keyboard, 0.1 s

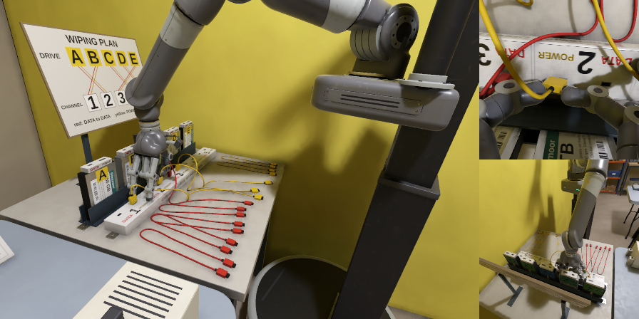R -247 393 718, 7 100 5, -27 7 -96, 15, tips 0 -26 161, 30 95 177, 0 12 157, -30 95 176. Base. Camera 454, 3 39 92, 100 -8 0

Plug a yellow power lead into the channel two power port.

> r3 x15
